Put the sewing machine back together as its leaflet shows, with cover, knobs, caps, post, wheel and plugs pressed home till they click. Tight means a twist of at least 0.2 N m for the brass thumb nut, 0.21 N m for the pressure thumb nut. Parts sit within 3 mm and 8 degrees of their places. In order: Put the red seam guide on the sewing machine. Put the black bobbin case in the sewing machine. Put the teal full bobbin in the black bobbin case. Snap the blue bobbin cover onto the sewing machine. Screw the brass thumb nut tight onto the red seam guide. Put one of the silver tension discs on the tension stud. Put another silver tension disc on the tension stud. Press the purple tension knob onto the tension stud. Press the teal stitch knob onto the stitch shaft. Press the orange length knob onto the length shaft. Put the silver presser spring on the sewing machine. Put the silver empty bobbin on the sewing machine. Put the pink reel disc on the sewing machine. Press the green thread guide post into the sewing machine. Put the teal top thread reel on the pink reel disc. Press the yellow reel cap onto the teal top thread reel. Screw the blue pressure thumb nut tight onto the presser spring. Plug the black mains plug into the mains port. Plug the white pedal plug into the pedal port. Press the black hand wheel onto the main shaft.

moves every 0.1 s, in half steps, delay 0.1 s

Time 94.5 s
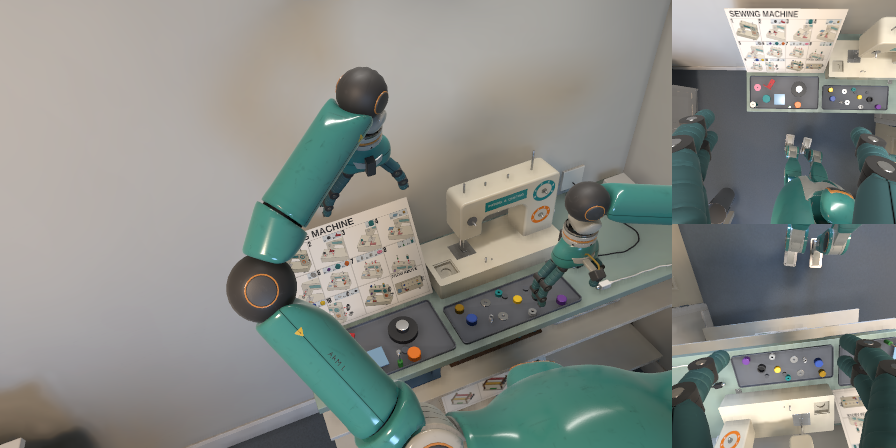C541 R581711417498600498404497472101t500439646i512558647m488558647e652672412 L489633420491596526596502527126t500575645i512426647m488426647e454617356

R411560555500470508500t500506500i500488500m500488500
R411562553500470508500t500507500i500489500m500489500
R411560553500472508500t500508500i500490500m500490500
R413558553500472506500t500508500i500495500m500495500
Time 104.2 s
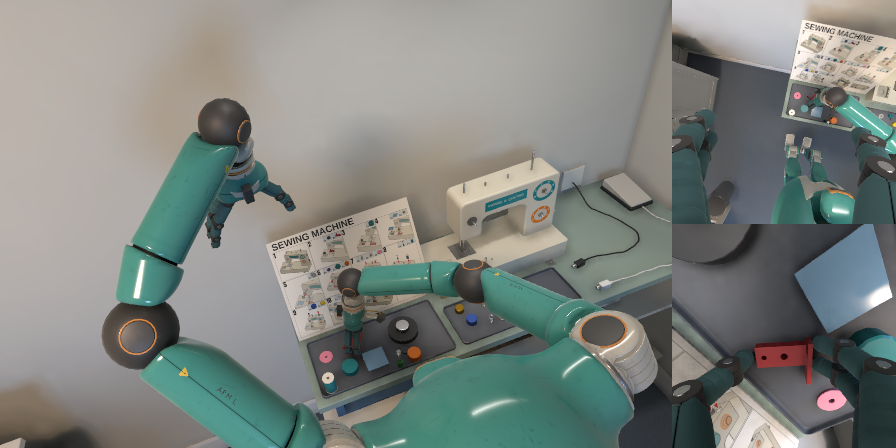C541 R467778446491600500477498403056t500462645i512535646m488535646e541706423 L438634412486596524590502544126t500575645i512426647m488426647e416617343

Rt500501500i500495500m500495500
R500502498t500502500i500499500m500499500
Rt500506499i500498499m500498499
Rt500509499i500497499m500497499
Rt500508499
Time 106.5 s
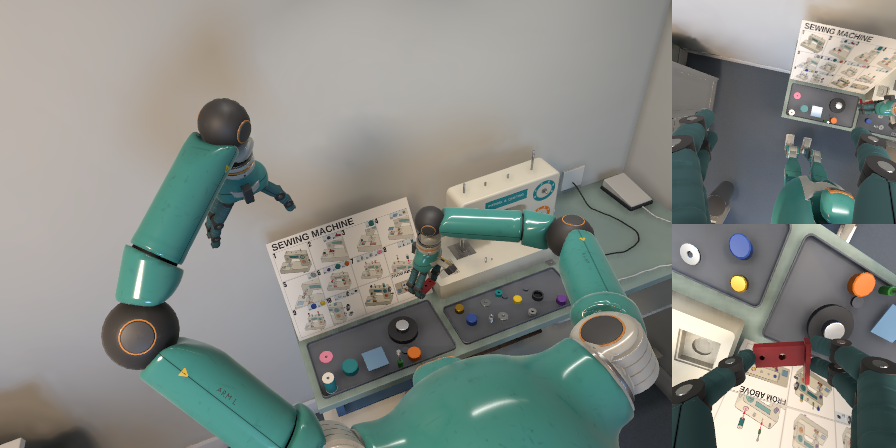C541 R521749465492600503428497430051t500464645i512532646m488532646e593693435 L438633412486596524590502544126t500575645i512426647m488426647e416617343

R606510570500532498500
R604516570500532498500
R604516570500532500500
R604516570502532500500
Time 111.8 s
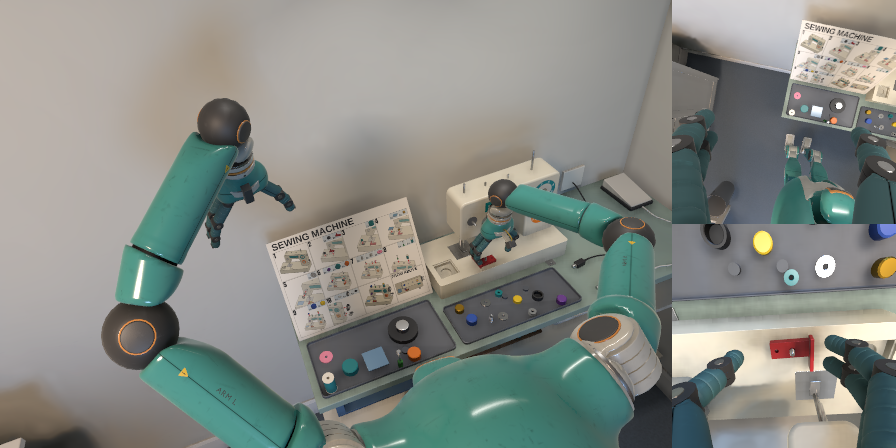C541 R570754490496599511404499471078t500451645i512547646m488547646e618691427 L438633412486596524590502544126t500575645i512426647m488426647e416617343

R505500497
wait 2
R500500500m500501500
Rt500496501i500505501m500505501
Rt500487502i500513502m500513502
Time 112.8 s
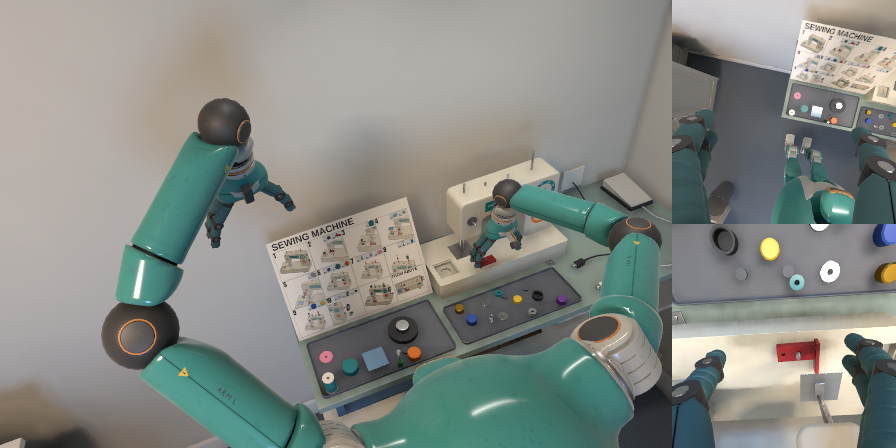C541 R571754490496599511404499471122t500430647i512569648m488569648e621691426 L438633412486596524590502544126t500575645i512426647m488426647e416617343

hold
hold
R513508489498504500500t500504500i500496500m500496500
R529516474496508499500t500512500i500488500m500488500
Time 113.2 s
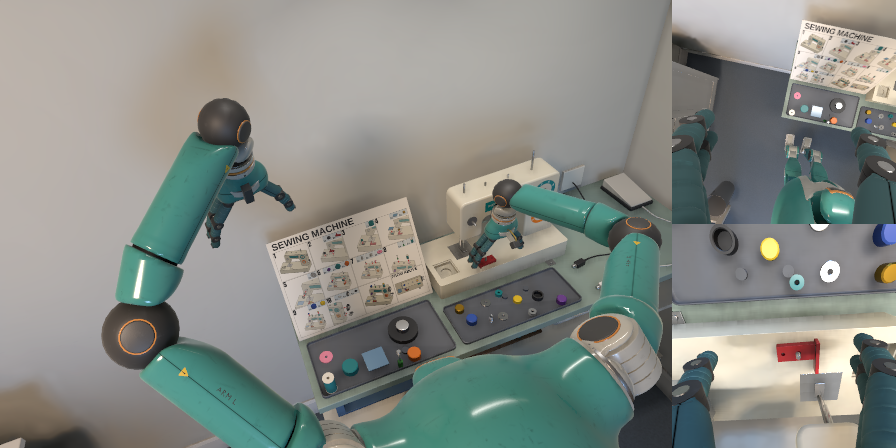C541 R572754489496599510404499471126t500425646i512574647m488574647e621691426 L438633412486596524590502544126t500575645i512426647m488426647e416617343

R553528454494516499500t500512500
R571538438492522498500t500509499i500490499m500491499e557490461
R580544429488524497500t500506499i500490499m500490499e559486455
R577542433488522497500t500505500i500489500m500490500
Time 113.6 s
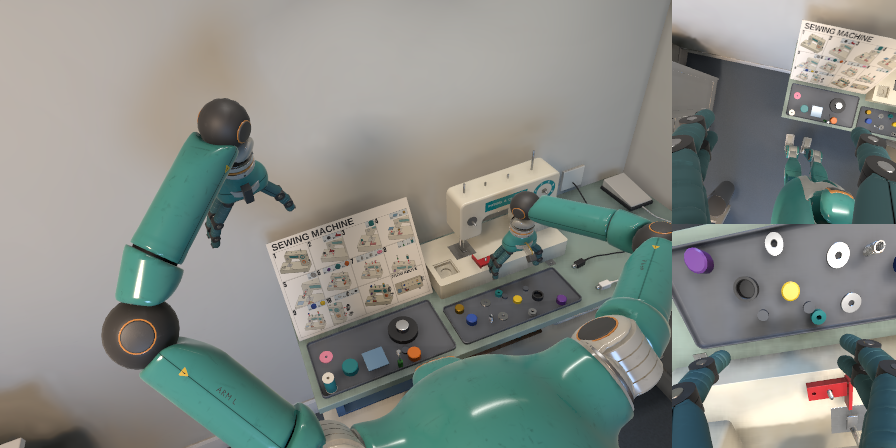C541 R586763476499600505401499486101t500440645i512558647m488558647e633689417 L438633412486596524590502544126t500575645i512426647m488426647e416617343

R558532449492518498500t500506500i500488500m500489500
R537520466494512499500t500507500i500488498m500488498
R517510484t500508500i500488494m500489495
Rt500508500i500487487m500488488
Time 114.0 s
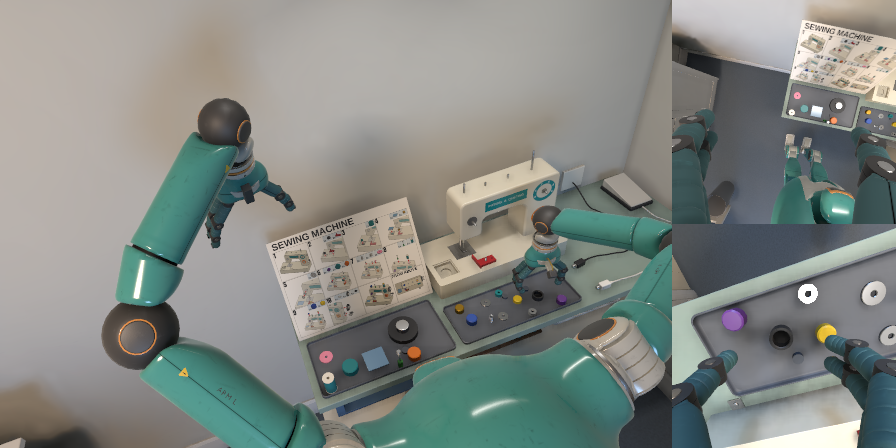C541 R595768468500600500400500496078t500448646i512542644m488543645e639688411 L438633412486596524590502544126t500575645i512426647m488426647e416617343

R500500500t500508498i500488486m500487486
Rt500508495i500490491m500489490
Rt500509491i500497496m500497495
Rt500510488i500498499m500498499
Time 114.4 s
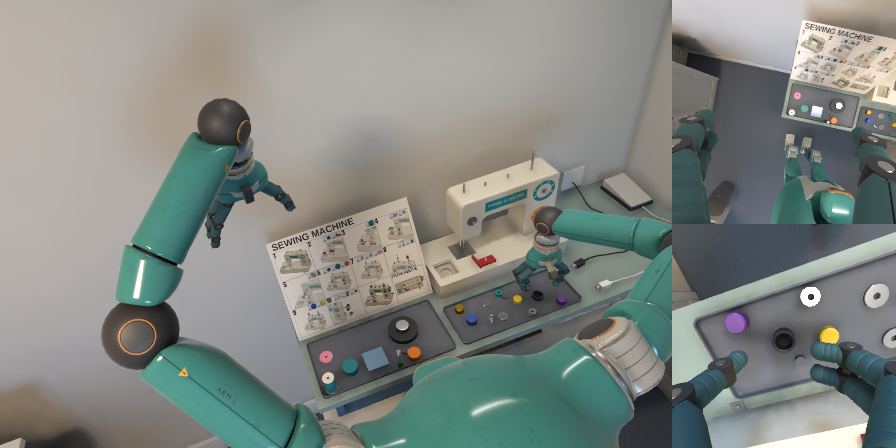C541 R595768468500600500400500496055t500457642i512530631m488530632e639688411 L438633412486596524590502544126t500575645i512426647m488426647e416617343

Rt500511489i500498499m500498499
Rt500508495i500499499m500499499
Rt500499504i500497499m500497499
Rt500494504i500499500m500499500
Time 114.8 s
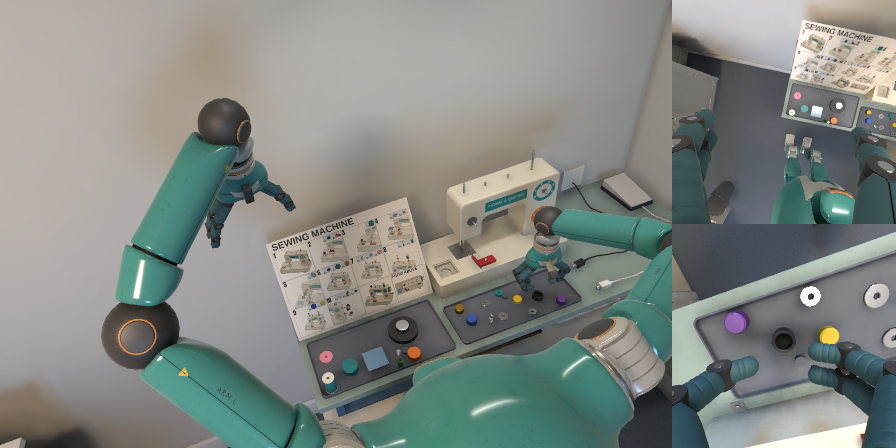C541 R595768468500600500400500495042t500469632i512528630m488528630e639688411 L438633412486596524590502544126t500575645i512426647m488426647e416617343

Rt500500497
Rt500504495
Rt500505496
hold
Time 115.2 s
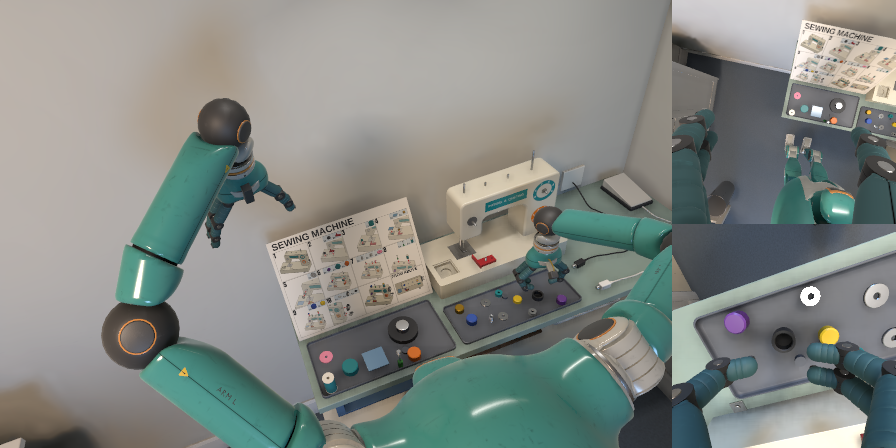C541 R595768468500600500400500495041t500469630i512527630m488528630e639688411 L438633412486596524590502544126t500575645i512426647m488426647e416617343

R500502500
R500506500t500501500
R500508500
R500510500
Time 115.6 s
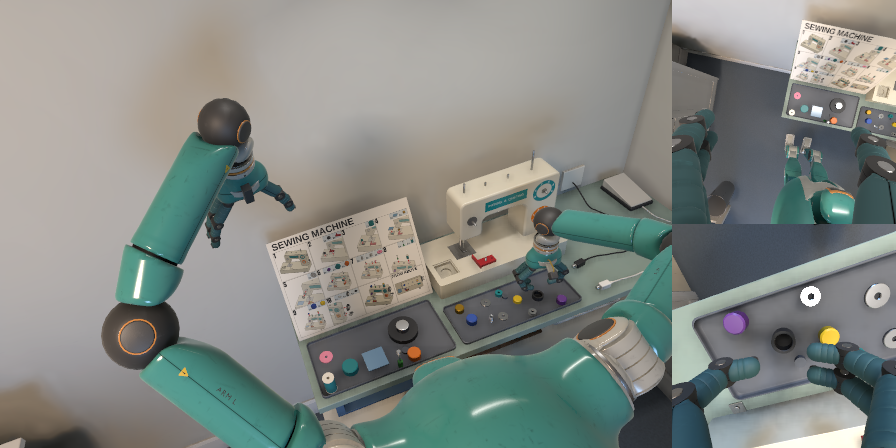C541 R595769468500600500400500495039t500471630i512527630m488528630e639688412 L438633412486596524590502544126t500575645i512426647m488426647e416617343

R500510500
R502510499
R502508500
R500508500
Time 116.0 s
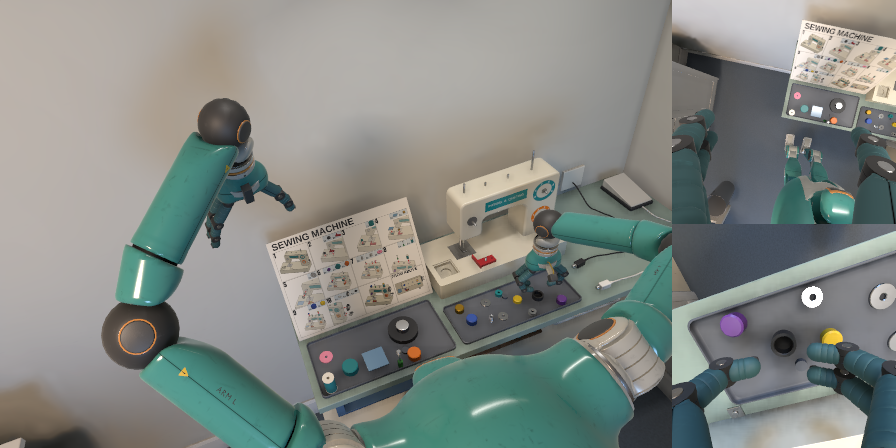C541 R596771468500600500400500495039t500471630i512527630m488528630e638689412 L438633412486596524590502544126t500575645i512426647m488426647e416617343

R500510500
R500510498
R500510498
R498516500
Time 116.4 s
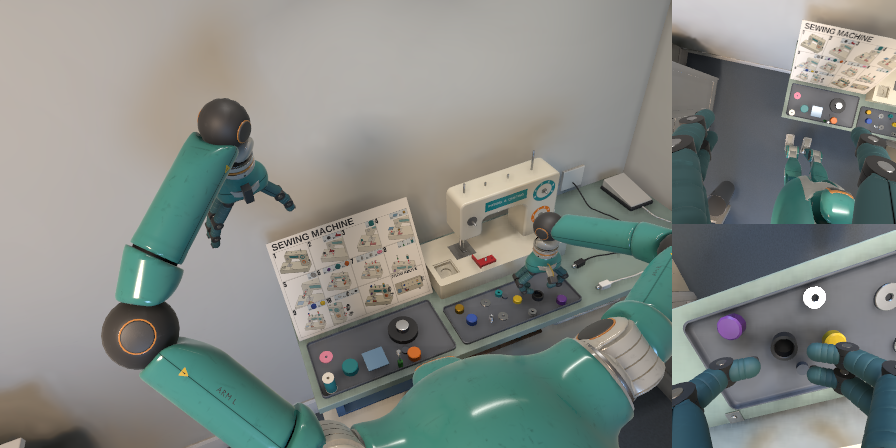C541 R596773468500600500400500496039t500471630i512527630m488528630e638690412 L438633412486596524590502544126t500575645i512426647m488426647e416617343

R500524500
R500526500
R500522500
R500516500t500505500i500495500m500495500
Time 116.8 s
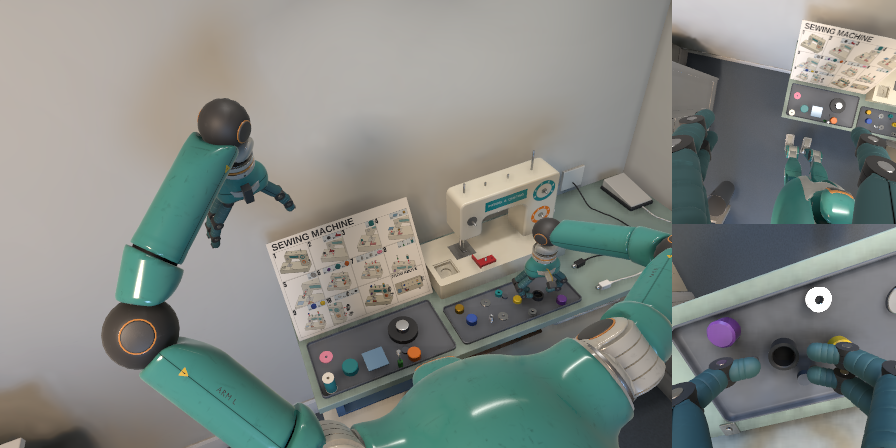C541 R595778468500600500400500496039t500471630i512527630m488528630e637693412 L438633412486596524590502544126t500575645i512426647m488426647e416617343

R500508500
Ri500495500m500495500
Rt500503500i500495500m500495500
Ri500495500m500495500
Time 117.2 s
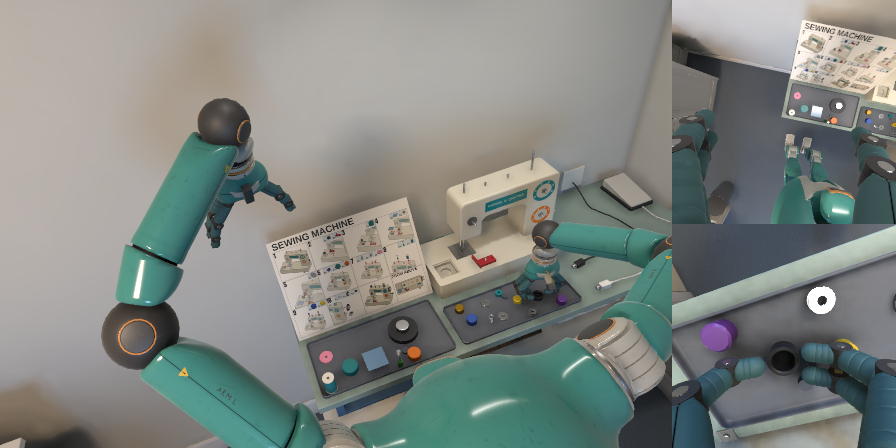C541 R595779468500600500400500496029t500476630i512522630m488522630e637694412 L438633412486596524590502544126t500575645i512426647m488426647e416617343

Rt500503499i500495500m500495500
Rt500503499i500495500m500495500
Rt500504500i500495500m500495500
Rt500499500i500499500m500499500
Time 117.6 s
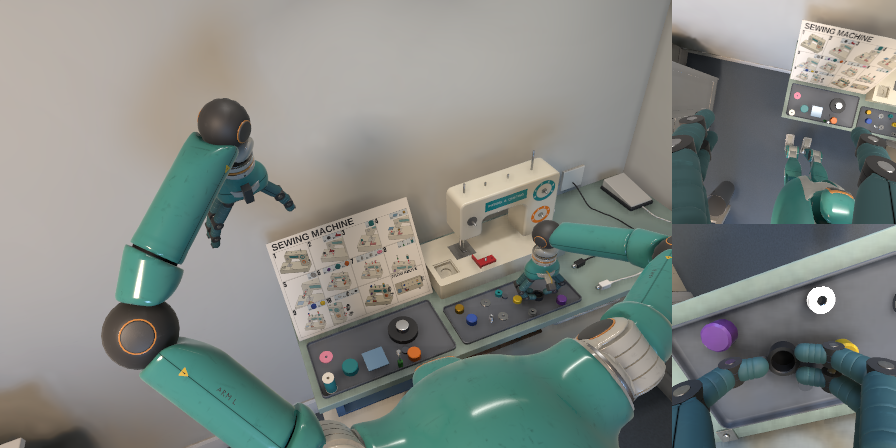C541 R595779468500600500400500495022t500478630i512517631m488517631e637694412 L438633412486596524590502544126t500575645i512426647m488426647e416617343

Rt500502499i500499499m500499499
Rt500504497i500498498m500497498
hold
Rt500506498i500496499m500495498
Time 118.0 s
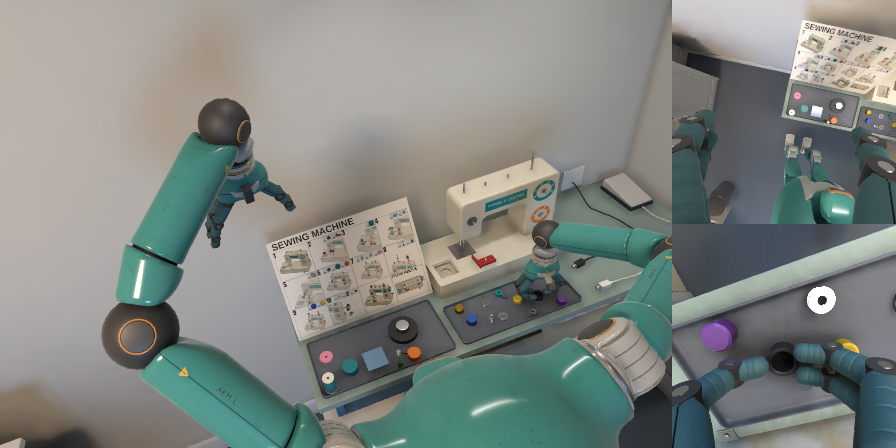C541 R596779468500600500400500496021t500478629i512516630m488517631e637694412 L438633412486596524590502544126t500575645i512426647m488426647e416617343

hold
hold
hold
R500490500
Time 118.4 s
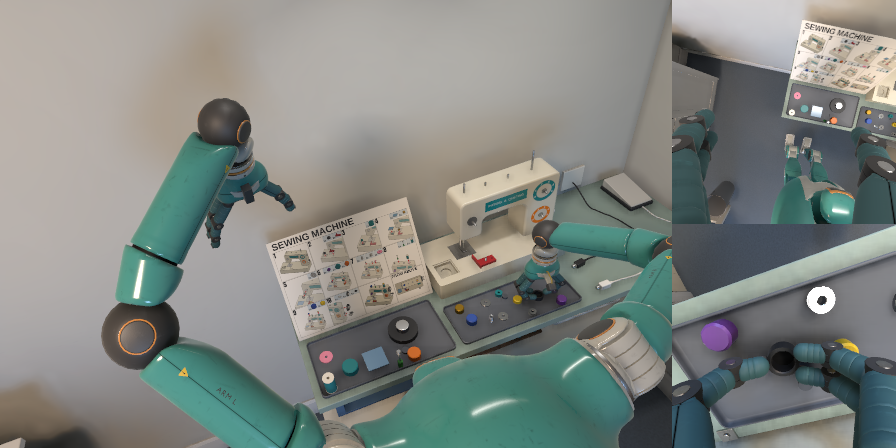C541 R595779468500600500400500496021t500479630i512516631m488517631e637694412 L438633412486596524590502544126t500575645i512426647m488426647e416617343

R498476500
R489460501500504500500
R472454503500512500500
R438456507500526500500
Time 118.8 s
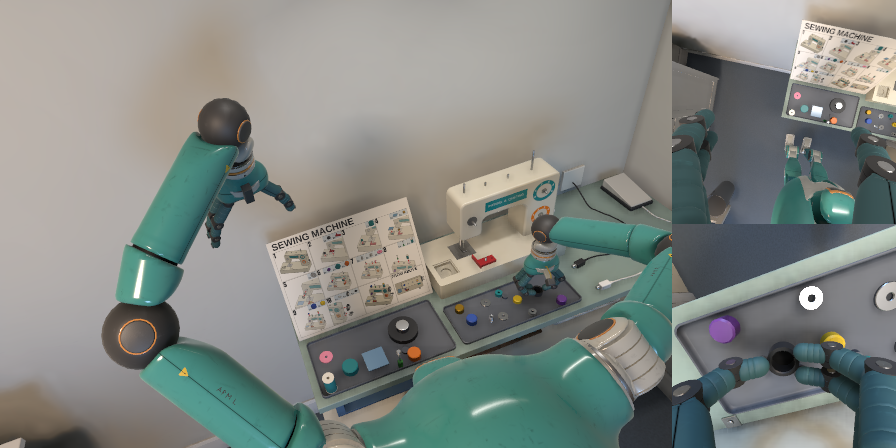C541 R593771468500600500400500499021t500479630i512516631m488517631e637691413 L438633412486596524590502544126t500575645i512426647m488426647e416617343

R407464509500538500500
R386470510500544500500e440514549
R378470510500548500500
R375470512500552500500
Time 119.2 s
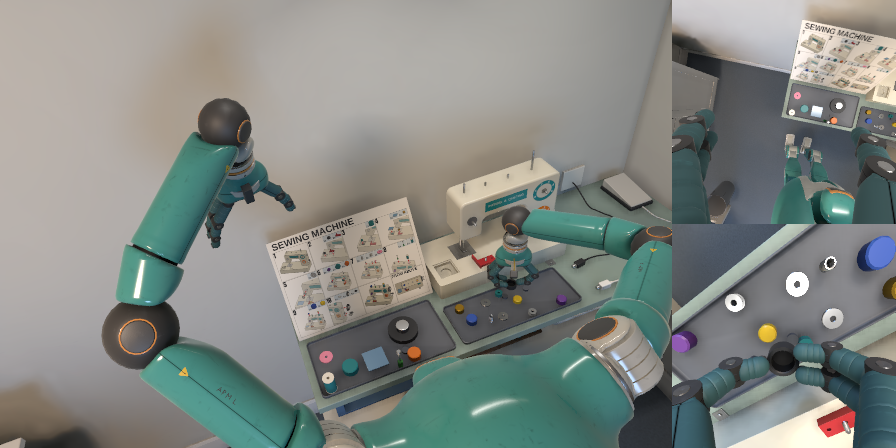C541 R570764470500600500405500531021t500479630i512516631m488517631e625693422 L438634412486596524590502544126t500575645i512426647m488426647e416617343

R375472514500552500500
R383478522500552500500
R396486536500550500500
R423506561500550500500
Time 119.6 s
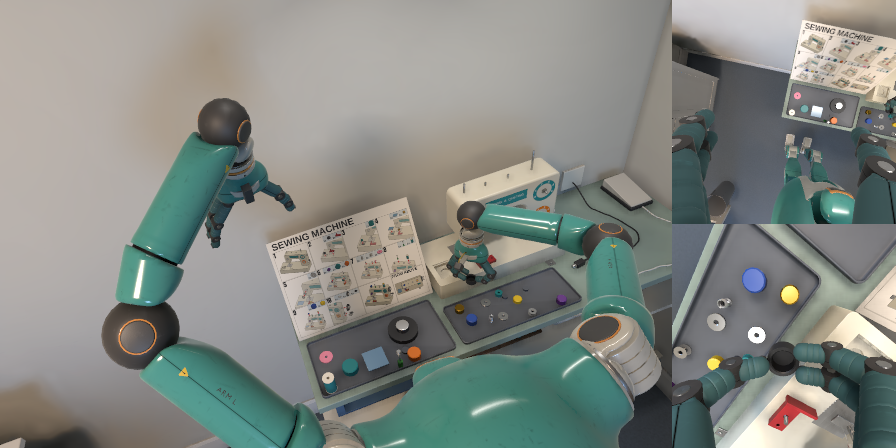C541 R547759474500600500420500561021t500479630i512516631m488517631e610696430 L438633412486596524590502544126t500575645i512426647m488426647e416617343

R448522584502546500500
R471524575502536500500
R484516554502524499500
R494510532502514499500
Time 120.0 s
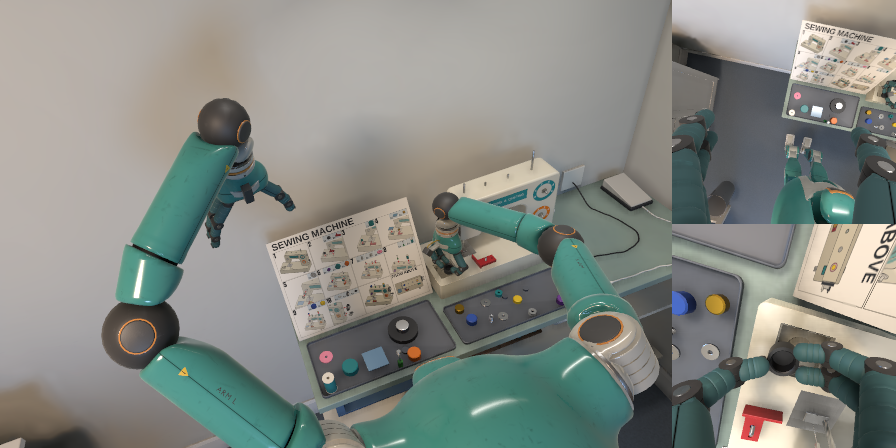C541 R537763489500600499443501582021t500479630i512516631m488517631e589699435 L438634412486596524590502544126t500575645i512426647m488426647e416617343

R496506516502506500500
hold
hold
hold
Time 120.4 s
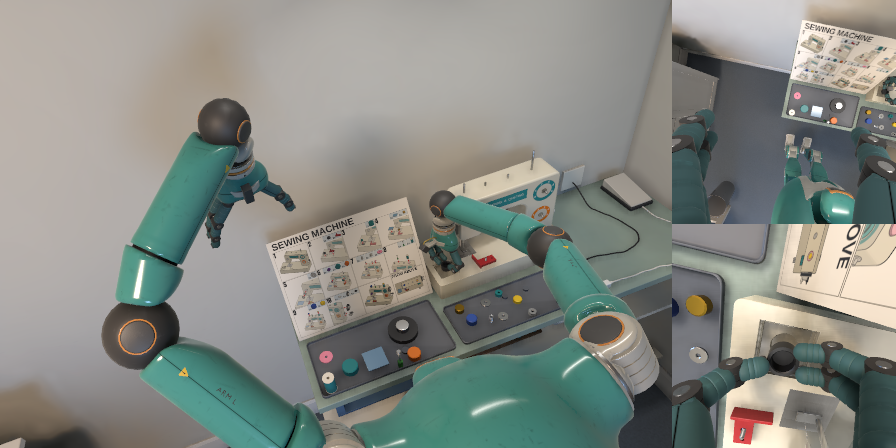C541 R536764492500600500446500584021t500479630i512516631m488517631e583699435 L438633412486596524590502544126t500575645i512426647m488426647e416617343

hold
R502502500
R502506500498500501500
R500510502497500503500
R498512501497500503500
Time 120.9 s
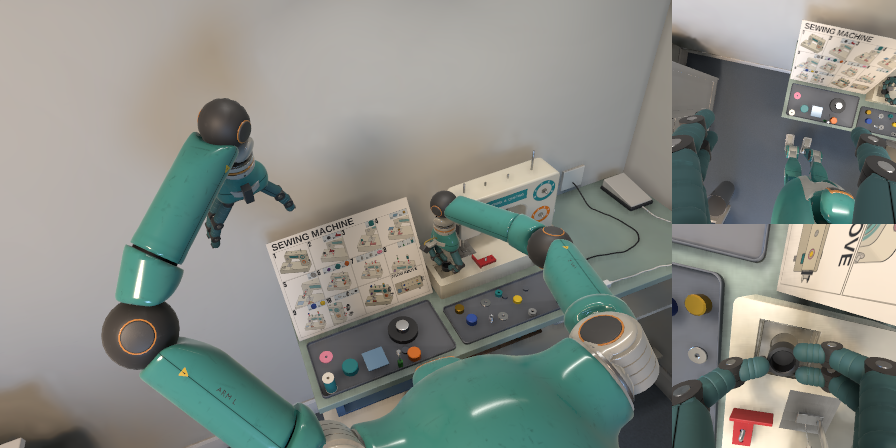C541 R536765492499600499446500584021t500479630i512516631m488517631e583699435 L438633412486596524590502544126t500575645i512426647m488426647e416617343

R498512500497500503500
R500512500
R500512500
R500512500
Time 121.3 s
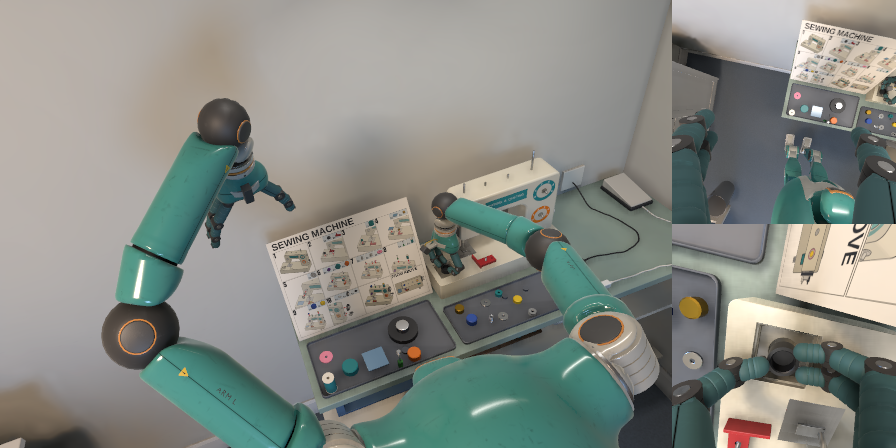C541 R536767493497600498446501584021t500479630i512516631m488517631e582701435 L438633412486596524590502544126t500575645i512426647m488426647e416617343

R500510500
R500508500
R500500500
hold
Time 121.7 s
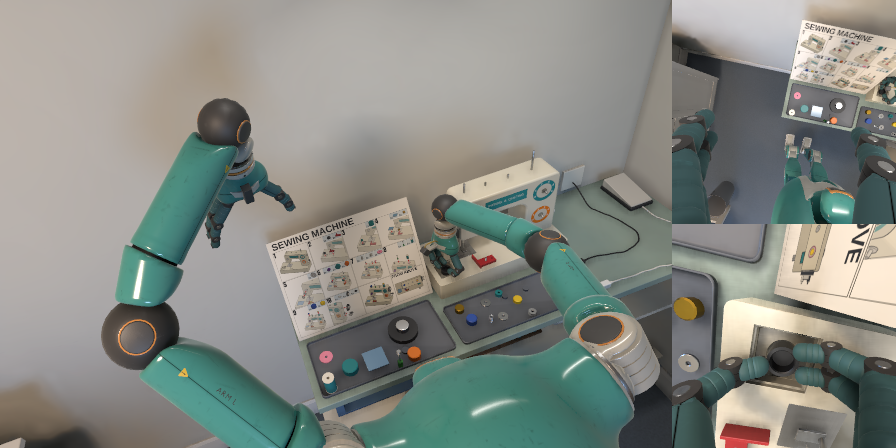C541 R536768493497600498446500584021t500478630i512516631m488517630e582701435 L438633412486596524590502544126t500575645i512426647m488426647e416617343

hold
hold
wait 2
Rt500504498i500498500m500497499
R500498498t500501500i500499500m500499500
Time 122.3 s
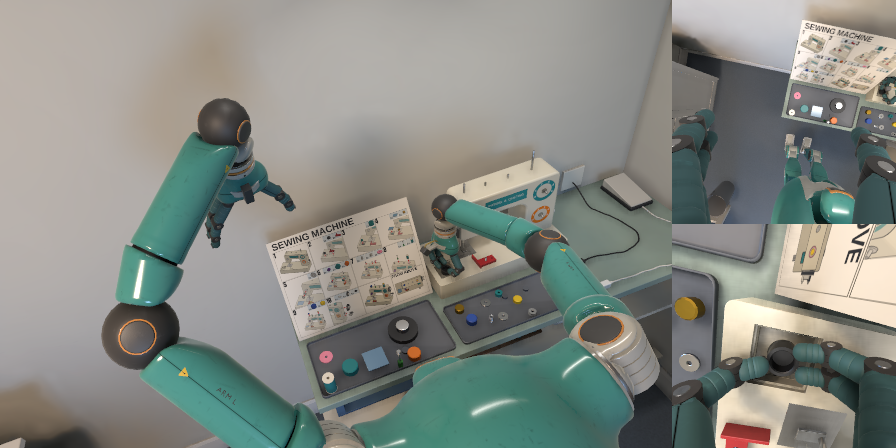C541 R536768493497600498446500584021t500478630i512516631m488517631e582701435 L438633412486596524590502544126t500575645i512426647m488426647e416617343

Rt500499500i500501500m500501500
Rt500497500i500503500m500503500
Rt500497500
Rt500500499i500504500m500503500
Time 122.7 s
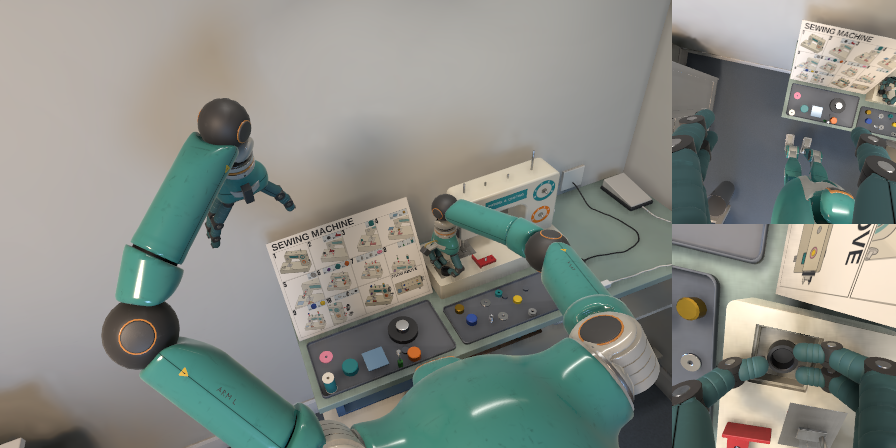C541 R536768492497600498446501584023t500477630i512517631m488518631e582701435 L438633412486596524590502544126t500575645i512426647m488426647e416617343

Ri500503499
hold
Rt500501500
Rt500501500
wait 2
R500492500
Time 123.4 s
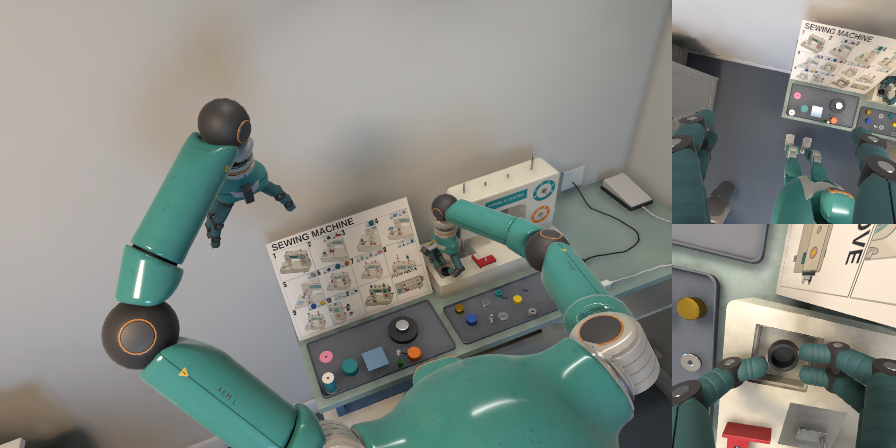C541 R536768492497600498446501584026t500478630i512521630m488521631e582701435 L438633412486596524590502544126t500575645i512426647m488426647e416617343

R503484497500496502500t500499500i500502500m500502500
R506472483500480502500
R513466464500462500500
R523466448502442500500t500499500
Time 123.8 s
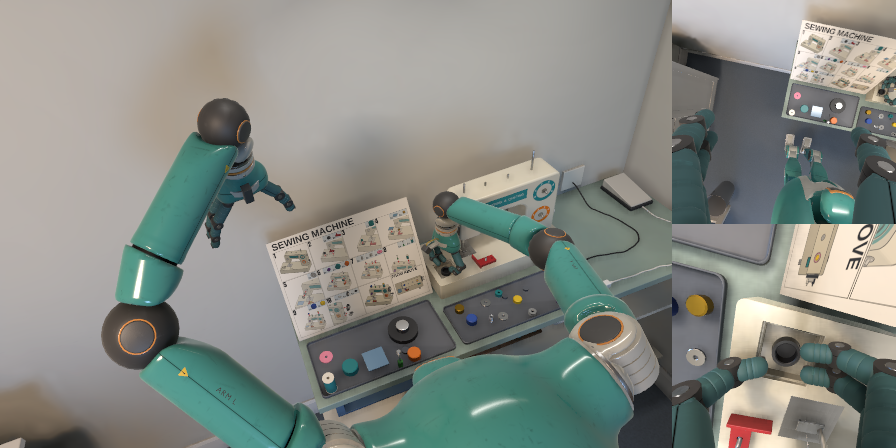C541 R536765491497600497441500581028t500477630i512522630m488522631e586700435 L438633412486596524590502544126t500575645i512426647m488426647e416617343

R533474442502428500500
R549492453502422500500
R562510468502422500500
R573522479500422500500
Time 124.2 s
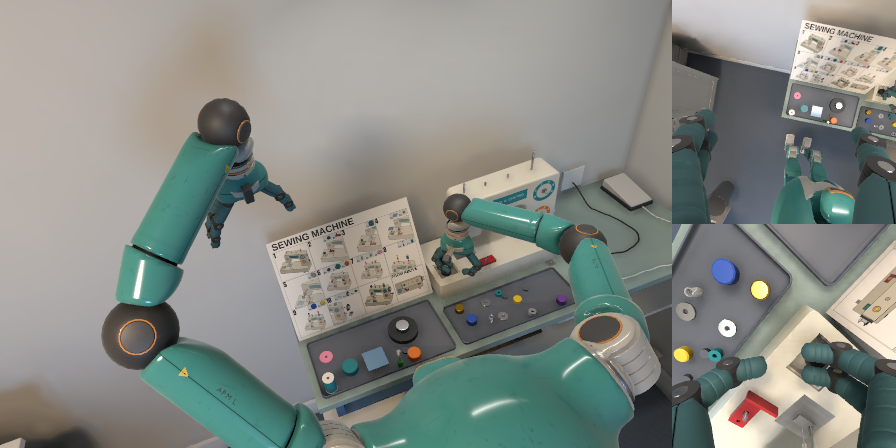C541 R544759480498600499409499542029t500477629i512523631m488523631e602698432 L438633412486596524590502544126t500575645i512426647m488426647e416617343

R580528485500420500500e564490475
R582530486500420500500
R580528487500424498500
R561522488500440498500
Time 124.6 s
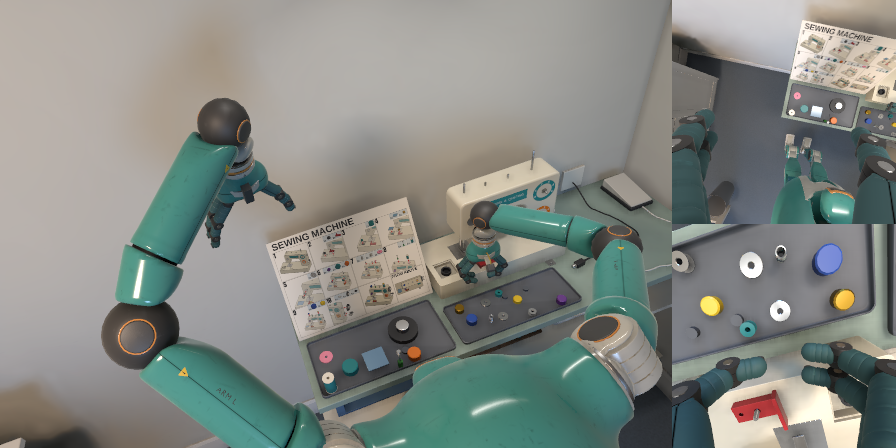C541 R561765476499600499401499485029t500476629i512523631m488523631e616697427 L438633412486596524590502544126t500575645i512426647m488426647e416617342

R541514494500460500500
R519506497500480500500
hold
hold
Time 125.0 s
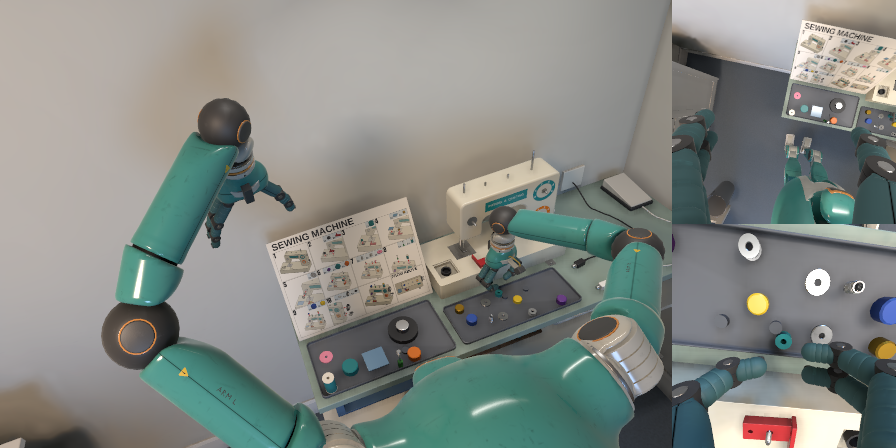C541 R570768474500600500411500454029t500476629i512523631m488523631e623696423 L438633412486596524590502544126t500575645i512426647m488426647e416617343

hold
R500514500
R500530500
R500542498
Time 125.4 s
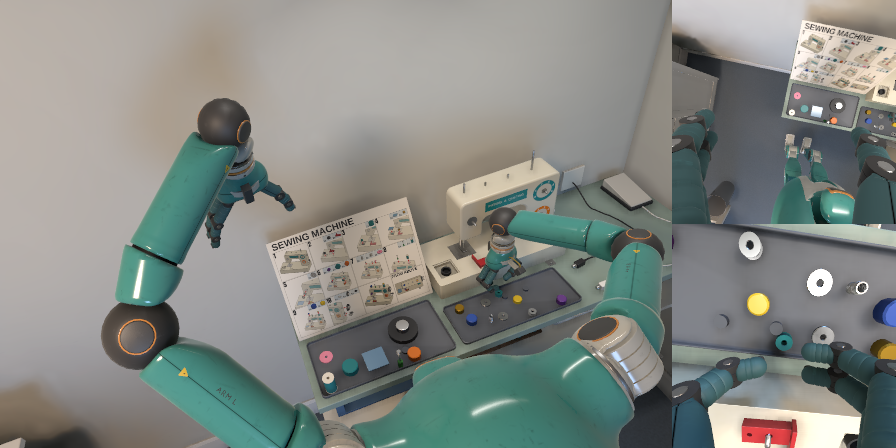C541 R570770474500600500411500454029t500476629i512523631m488523631e622697423 L438633412486596524590502544126t500575645i512426647m488426647e416617343

R499542498
R498536500
R500524500t500505500i500496500m500495500
R500512500i500495500
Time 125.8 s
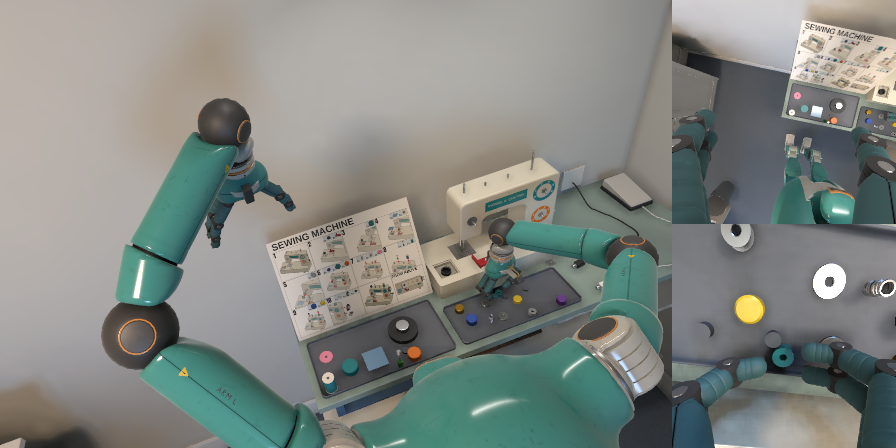C541 R570779474500600500411500454027t500477629i512522630m488522631e621702423 L438633412486596524590502544126t500575645i512426647m488426647e416617343

Rt500505500i500495500m500495500
R500500500i500495500m500495500
Rt500502500i500495500m500495500
Rt500502500i500495500m500495500
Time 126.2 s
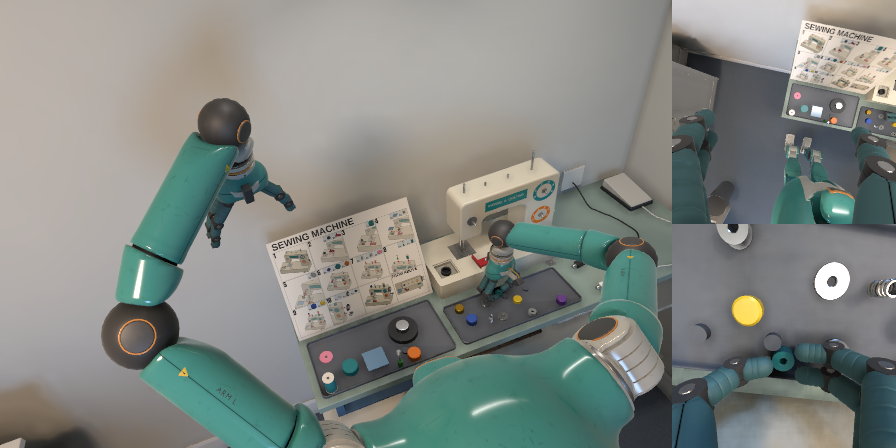C541 R570779474500600500411500454016t500482630i512516631m488515631e620702423 L438633412486596524590502544126t500575645i512426647m488426647e416617343

Rt500503500i500495500m500495500
Rt500504500i500495500m500495500
Rt500504500i500495500m500495500
Rt500501499i500499499m500498499
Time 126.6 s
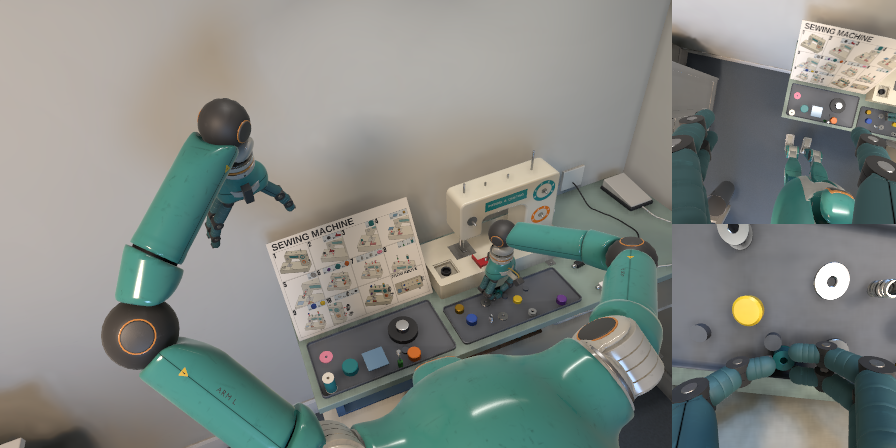C541 R570779474500600500411500454010t500484631i512512632m488512632e621702423 L438633412486596524590502544126t500575645i512426647m488426647e416617343

Rt500503497i500498498m500497497
Rt500504496i500497497m500496496
hold
Rt500506497i500496498m500495498
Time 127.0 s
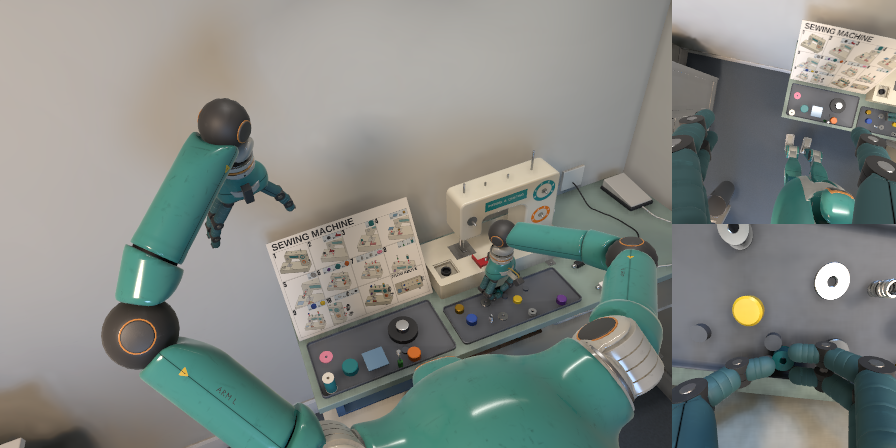C541 R570779474500600500411500454011t500483630i512511630m488511631e621702423 L438634412486596524590502544126t500575645i512426647m488426647e416617343

hold
hold
R500494500
R496484499500504500500
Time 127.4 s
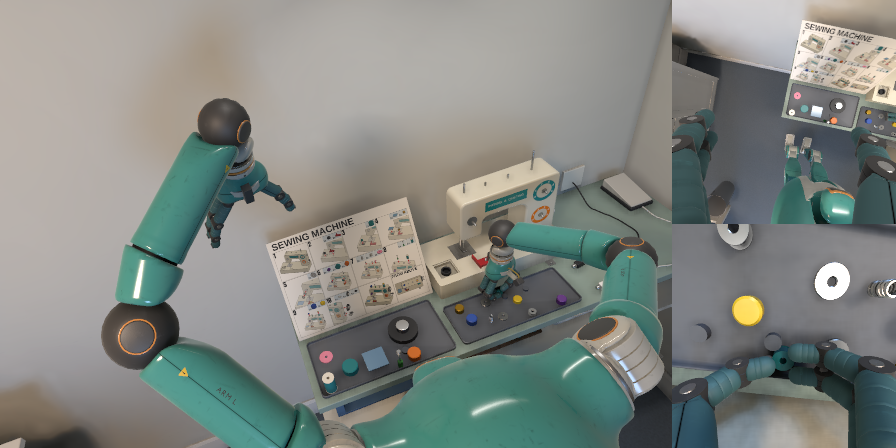C541 R570779474500600500411500454011t500484630i512512631m488511631e621702423 L438633412486596524590502544126t500575645i512426647m488426647e416617343

R479468495500518500500
R458458487500536500500
R435452479500558500500
R420448476500574500500e467492523
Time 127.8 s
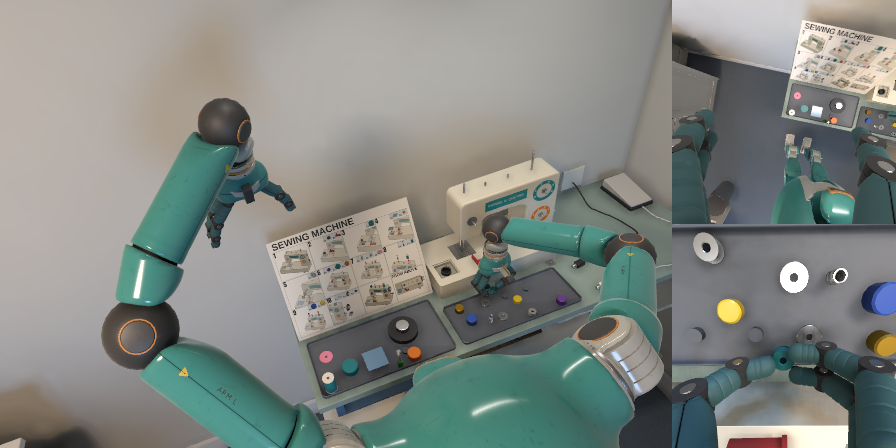C541 R564772472500600500404500472011t500484630i512512631m488511631e620700424 L438633412486596524590502544126t500575645i512426647m488426647e416617343

R416450483500580500500e456492526
R424460499500580500500
R439472536500580500500
R454488567500580498500
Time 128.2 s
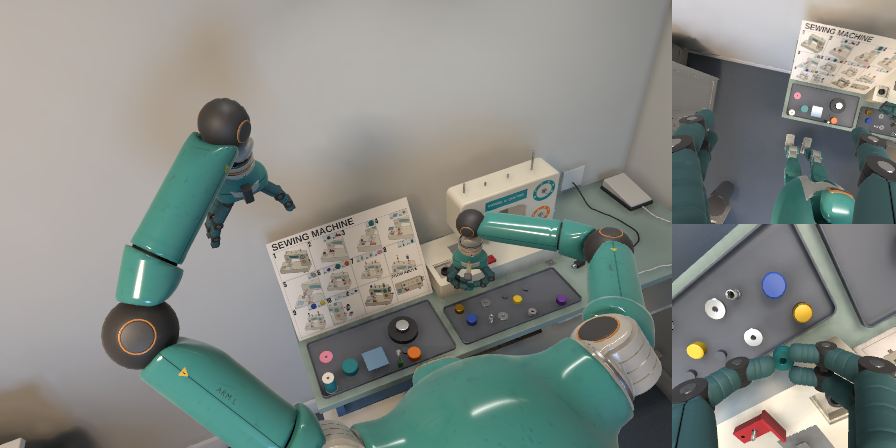C541 R546762472500600500407500537010t500484630i512512631m488511631e607699430 L438633412486596524590502544126t500575645i512426647m488426647e416617343

R463498588500580498500
R469500591500576500500
R478500571502556500500
R486500546502536499500
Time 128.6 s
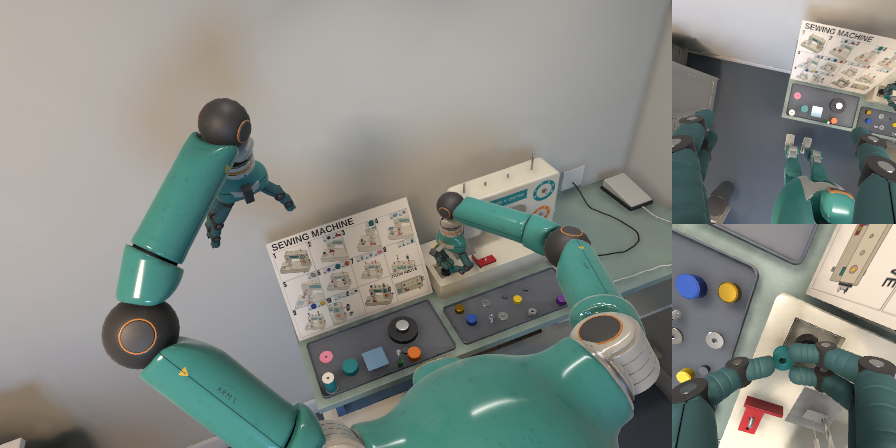C541 R539761488500600499436501577010t500484630i512512631m488511631e592700434 L438634412486596524590502544126t500575645i512426647m488426647e416617343

R494500525502520499500
R497500512502508500500
hold
hold
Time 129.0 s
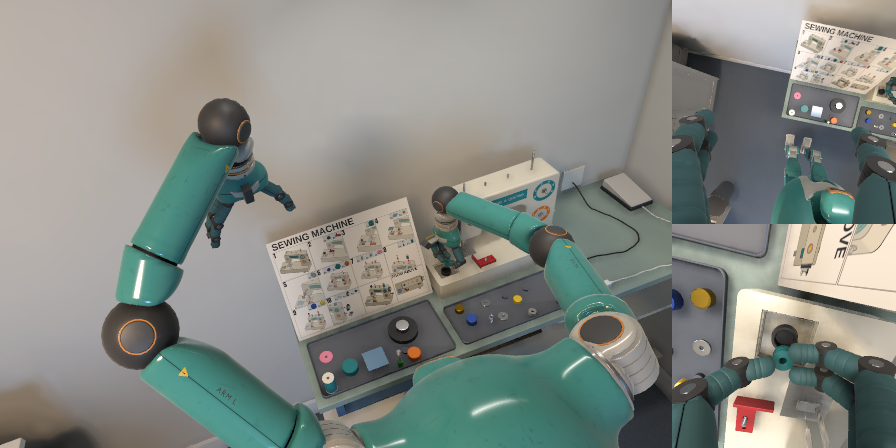C541 R538761493500600500446500584010t500484630i512512631m488511631e584699435 L438633412486596524590502544126t500575645i512426647m488426647e416617343

hold
hold
R500504500
R498508500
R496510499
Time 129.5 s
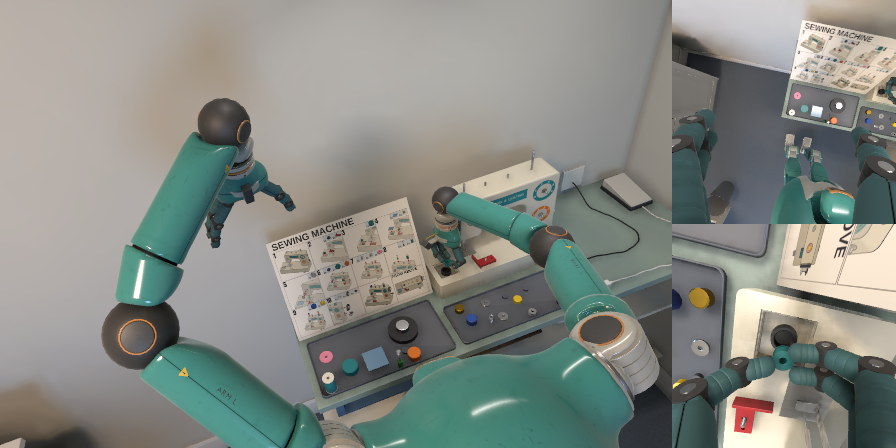C541 R538762493500600500446500584010t500484630i512512631m488511631e584699435 L438633412486596524590502544126t500575645i512426647m488426647e416617343

R496510499
R496510499
R496510499
R499510498499500498500
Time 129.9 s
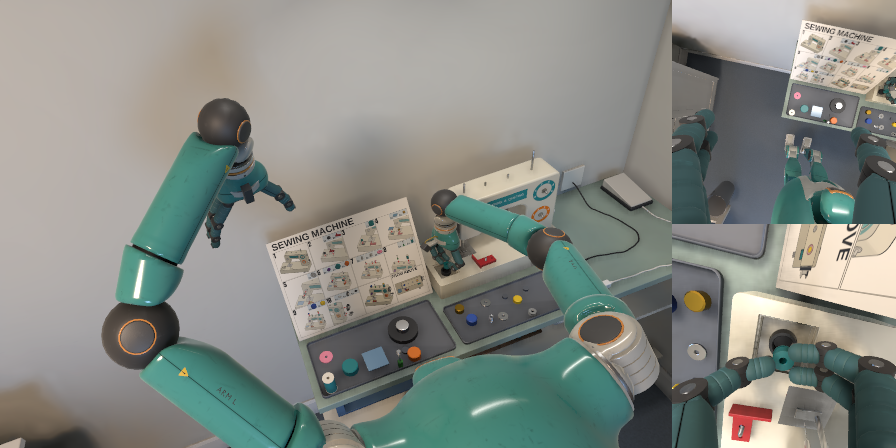C541 R537764493500600500446500584010t500484630i512512631m488511631e583700435 L438633412486596524590502544126t500575645i512426647m488426647e416617343

R499510498
R496510499
R498510500
R500510500
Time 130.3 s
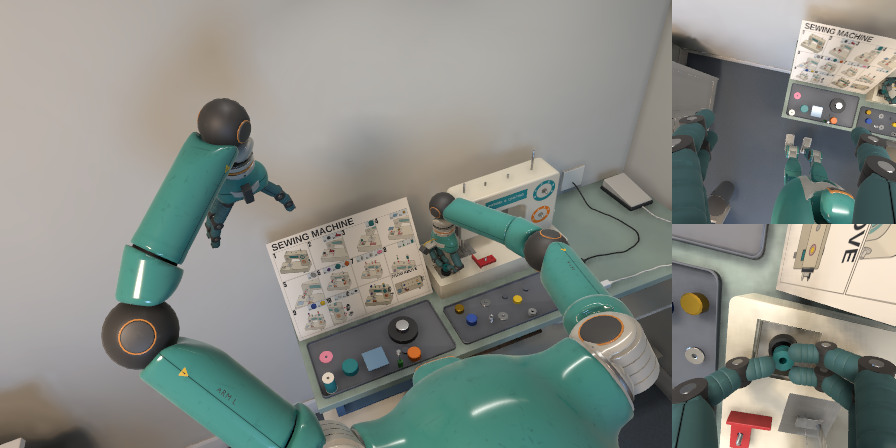C541 R536766493501600499446501584010t500484630i512512631m488511631e582701435 L438633412486596524590502544126t500575645i512426647m488426647e416617343

R500510500
R498510500
R498510500
R500510500
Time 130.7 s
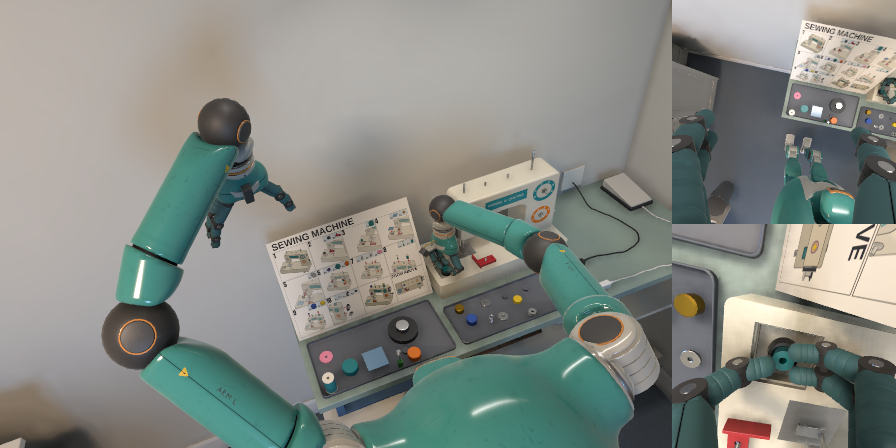C541 R536768493501600499446501584010t500484630i512512631m488511631e581702434 L438633412486596524590502544126t500575645i512426647m488426647e416617343

R502510500
R500500500
hold
hold
